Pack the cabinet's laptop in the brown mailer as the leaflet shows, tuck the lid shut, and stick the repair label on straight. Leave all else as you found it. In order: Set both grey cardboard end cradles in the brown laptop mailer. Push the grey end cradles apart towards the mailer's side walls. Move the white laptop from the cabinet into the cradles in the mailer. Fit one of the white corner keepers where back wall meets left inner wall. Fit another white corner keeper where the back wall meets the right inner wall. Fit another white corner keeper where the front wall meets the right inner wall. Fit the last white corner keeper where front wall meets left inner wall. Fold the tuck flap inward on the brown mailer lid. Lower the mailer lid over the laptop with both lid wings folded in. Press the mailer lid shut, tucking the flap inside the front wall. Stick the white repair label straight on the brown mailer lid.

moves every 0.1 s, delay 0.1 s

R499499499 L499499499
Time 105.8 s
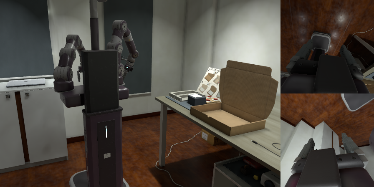C516 R465603729460590516490514401094e465498681 L380615744500600499587501549094e378523684

R499496499 L500496499
R500489499e500491500 L500490499e500491500
R500483498e501483501 L500483498e500483500
R500483498e502482502 L500482498e500482501
R500489498e501489501 L500489499e500489501
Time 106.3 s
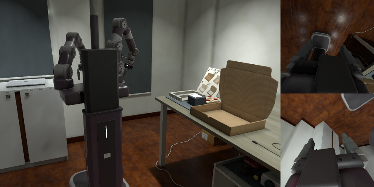C516 R465598729460590516491514401094e464494680 L381610744500600499587501549094e378519683

Re500496501
L499499499
R499499499
hold
hold
B501498498
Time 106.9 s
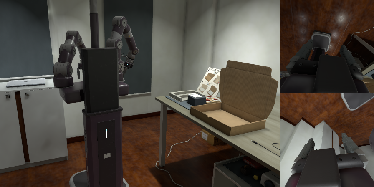C516 R465596729460590516491514401094e465491681 L380608744500600499587501549094e378517684

B504493491
B508485480
B513475468
B517467457
B520460448
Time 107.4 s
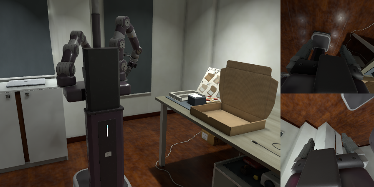C516 R476596733462590519483514402094e471491684 L393608754500600500590500543094e385517692

B523453439
B525448433
B526443428
B527441424
B528440422
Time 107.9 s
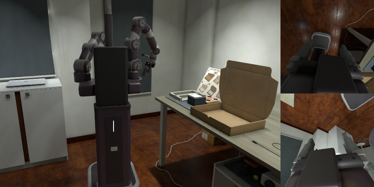C516 R519596741467590528460514409094e500491695 L443608782500600499598501519094e417517723

B528439422
B528441424
B526444429
B525448433
B522454441
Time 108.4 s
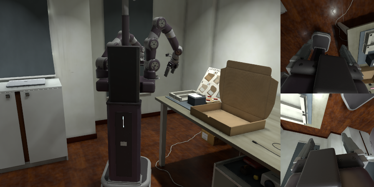C516 R568596737476590536436513424094e537491698 L507608798499600499600501491094e466516748

B519460449
B516468459
B512477469
B508485479
B504493491
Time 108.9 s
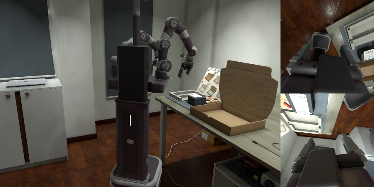C516 R595596728482590539424513436094e559491694 L545608798499600500597501475094e499516756

hold
hold
hold
hold
hold
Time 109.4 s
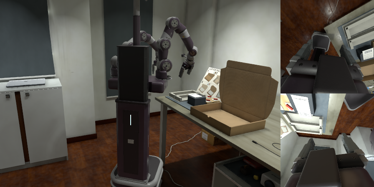C516 R596596728483590540424514436094e562491694 L546608798499600500597501474094e502517757

hold
hold
R500503506501485494497 L517511503505512493487
R502509513502470488493 L536523506509524487474
R503511516502464486500 L543528508512528486500
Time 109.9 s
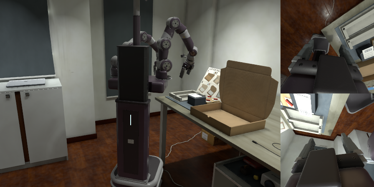C516 R596597730482591538436518426087e563491694 L552612799506600504592496462073e503518757

R503510517503464486497 L543527508513529485487
R503510516503464487500 L542527507515529485500
R502510516503463487497 L542526508517528485487
R502510516503463487500 L543525507517527486500
R503510516503463488496 L540523506517525487500
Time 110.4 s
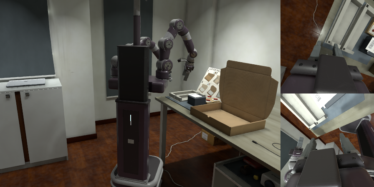C516 R598604739482594530503531405081e570494701 L575627804536592518558493419042e511529759

R503510517503463488500 L524514504512516491500
R503510517504463488497 L507504502
R502510516503464489500
R503510516503464490496
R504510516503463490500
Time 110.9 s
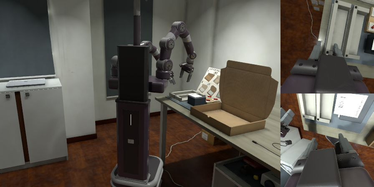C516 R600610749484596522570527434070e575498709 L584633806548585522542500409042e514538760

R504510516503463490497
R503510517502463490500
R503510517502463491496
R503510517502463492500
R503510517502462492497
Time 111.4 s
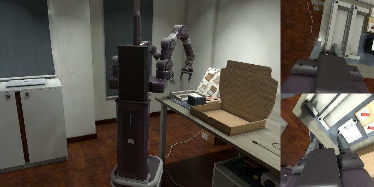C516 R602616759486598516599514498063e579504718 L584633806548585522542500409042e514538760

R504510517502463492500
R504511517502463493496
R503511517501463493500
R504510517501462493497
R504510518501462494500
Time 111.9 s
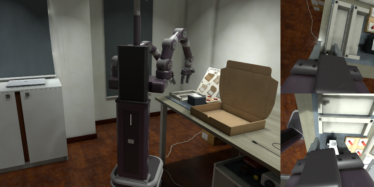C516 R604623769491599509576501565053e581511728 L584633806548585522542500409042e514538760

R504510518500462494496
R504510517500462495500
R504510517500462495497
R504511518500462495500
R503510518499463496496
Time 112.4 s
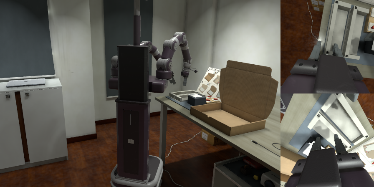C516 R606629779496600504513497599046e583518737 L584633806548585522542500409042e514538760

R504510518498462496500
R504509517499465497500
R502506510499478498500
hold
hold
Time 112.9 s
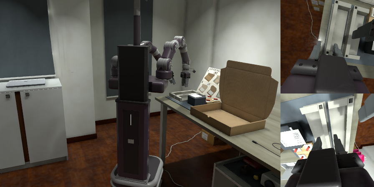C516 R608634787500600499458501591042e583526745 L584633806548585522542500409042e514538760

hold
hold
hold
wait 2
R498498498 L498498498
hold
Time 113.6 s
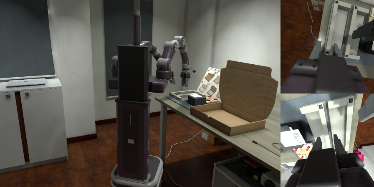C516 R608634787500600500458500591042e583526745 L584633806548585522542500409042e514538760

R498498499 L498498499
hold
hold
R505514501 L506514499
R511530502 L514530498
R514537502 L518537498500501500500
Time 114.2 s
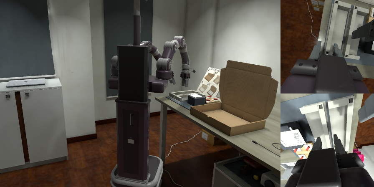C516 R608636787500600500458500591042e584528745 L585634805548585522542500409042e515540760

R513536502501501500500 L517535499
R509531501 L512530499501501499500
R504526500 L507526498
R501522500 L503522498
R500518499 L500520499
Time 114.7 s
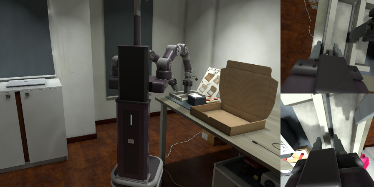C516 R614655788499600500459500591042e590543750 L593653805548585521540500408042e521559761

R499510499 L499511499
R499503500501500500474 L499503499500500500474
hold
hold
hold
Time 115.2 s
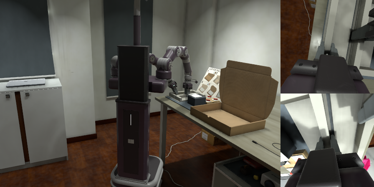C516 R614660788500600501459499591021e591548751 L593659805548585521540500408021e522564762

L499496500
R499499499500500499492 L499483500
L498467499500500499490
L497455498500499500500
L494450499500497500500
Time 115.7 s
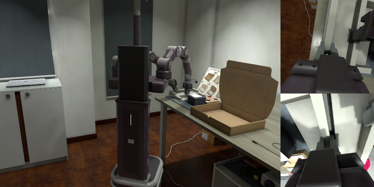C516 R614660788500600500459500591021e591548751 L593652805549585521540500408021e521558761

L483454497500495500500
R499496499 L469462495500493500500
R499481499 L457475493500492500500
R499468498 L451483493500492498500
R499460499 L445493492500491499500
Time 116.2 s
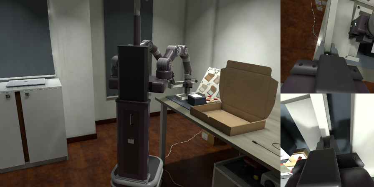C516 R614657788500600501459499591021e590544750 L582631803546584528549501413022e514534757

R498457499499501500500 L442500491500490500500
R497458499500508500500 L441502491500489500500
R494462500500517500500 L442502492500489500500
R485473500500527500500 L443502491500489500500
R475484501500535500500 L443502492500488500500
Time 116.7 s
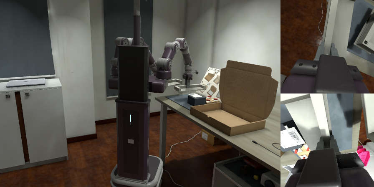C516 R613636788500600501471499596021e586529745 L552630798542583537565501424021e493529747

R469492500500539499500 L442502492500487500500
R468495501501539499500 L443502492500487500500
R470497501501535500500e490496500 L448502493500487501500e481489491
R472499500501532501500 L453502494500487501500
R472500500501532500500 L454501493500487500500
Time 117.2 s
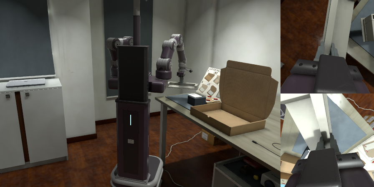C516 R598631788501600502539498592021e577522744 L523630793533583546581500441021e476527736

R469499501501535500500 L448501492501485500500
R466498501501538501500 L444500492501482499500
R465498500502539501500 L442501493501480499500
R465499500502539501500 L453501494501483500500
R465499501501540502500 L475500496
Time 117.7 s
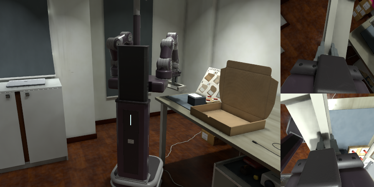C516 R581631788502600504588496547021e567519744 L496630789520582554594499467021e471518737

R466499501502539502500
R466499501502539502500e490497498 L499500499500499501500e504499506
R472499500501532502500 L499500499
R485498500500516501500
hold
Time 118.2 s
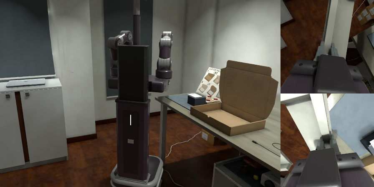C516 R563631788502600505597499478021e557517744 L490631788514582556597500475021e471517739

R500499499
hold
hold
hold
R500499499 L500499499
hold
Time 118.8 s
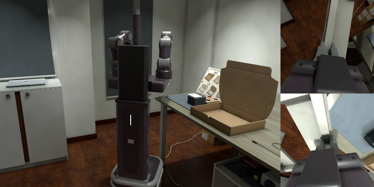C516 R562631788502600505597500474021e557517744 L490631788514582556597500475021e471517739

hold
B499498497
R500499499 B493491486
B485481471
R503498496501500501500 B478471457
B471462444
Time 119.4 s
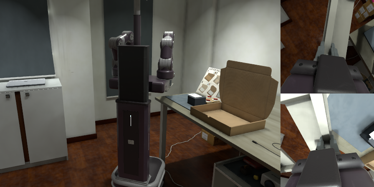C516 R572631779502600504595499469021e562517737 L499631783518582554595499469021e477517736

R502499496 L503498497 B466457436
B463455431
B464455431
B466458435
B470463443
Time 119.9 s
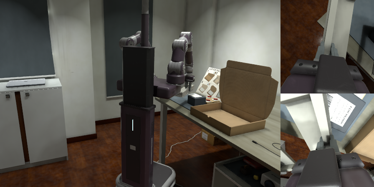C516 R609631732502600505584500446021e588517696 L540631754531582549584500446021e504517716

B476470454
B484478468
B492489484
B497493490
B498487483
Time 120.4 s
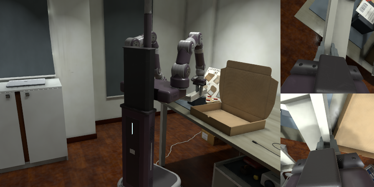C516 R622631705503600505577501436021e599517668 L557631736537582545577500436021e519517700

B495475468
B491463453
B489453442
R501499495 B487447435
B486445430
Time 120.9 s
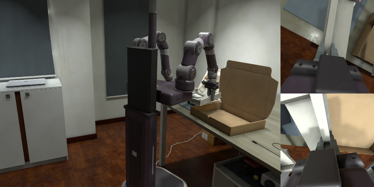C516 R642631673504600504566500424021e611517644 L582631714543582538566500424021e536517687

B486446431
B487450436
B489457445
B492466456
B495478472
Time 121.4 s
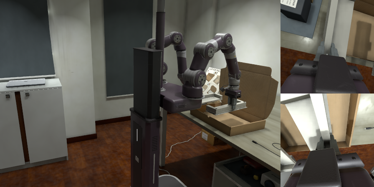C516 R661631621504600503546501411021e624517599 L612631675551582527546501411021e562517658

B498490487
hold
hold
hold
hold
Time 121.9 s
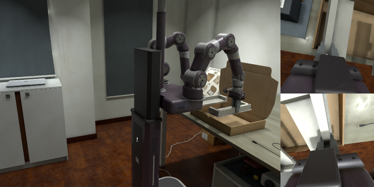C516 R662631614505600502543500410021e625517589 L615631670552582525543500410021e566517652

hold
hold
hold
R517503498500501499500 L511504512501501497500e514506508
R535507495501502497500 L523508522502502495500e526512517
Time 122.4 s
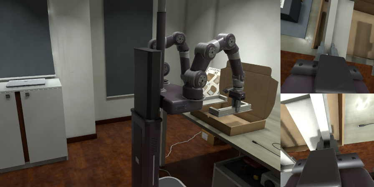C516 R663631613505600502543500410021e625517589 L616631670552582525543500410021e566517651

R542510495502502496500 L528511525501502494500e527516520
R537511495501501496500e511510497 L526512523501502494500e520519519
R524514496 L517515517501501495500
R511518499 L508517509501500497500
R503520500 L502518503
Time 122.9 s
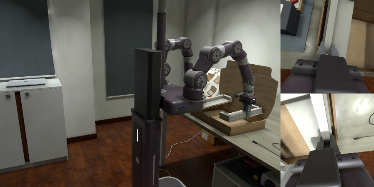C516 R681639612509600504541500409021e635526588 L628639681560576524540498408021e578526661

R500520500500501500500 L500518500
R499521499500501502500 L499519499500500502500
R499521500499500503500 L499520500499500503500
R499522500499500504500 L499521500498500504500
R499522500499500504500 L499521500498500504500
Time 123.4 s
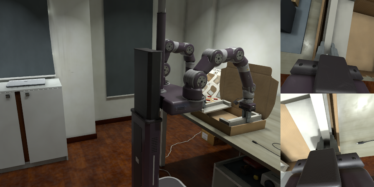C516 R681651612505600502540500408021e640536591 L629650682557578524540499408021e584535664

R500522500499500503500 L499521499498500504500
R500520500499500503500 L499519499499500503500
R499512500499500502500 L500511500499500502500
R499503499500500500510 L499503500499500501510
R499499499500500500507 L499501500500500500507
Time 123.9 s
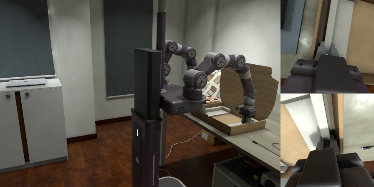C516 R681661612500600500540500408021e645547592 L629659682553582522540499408021e588543665

R499499500 L499501500
hold
R499497500 L499496499
R498484502 L500484497
R496473506 L502473493
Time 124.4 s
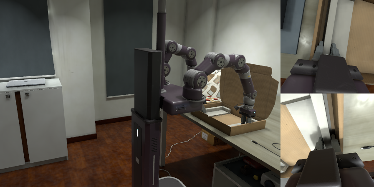C516 R681660612500600500540500408028e645547592 L629659681553582522540499408028e588543665

R491479518 L506479480
R488494528 L510494471
R492511522 L509511478
R497520509 L504520491
R501517498500500500500 L499516502
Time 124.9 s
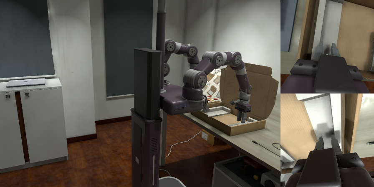C516 R677657621500600500540500408028e641543597 L633655672552582522540499408028e589538657

R502507491 L495507509
R503501487 L494502512
R503500487 L494500512
R502500492 L496499507
R501499497
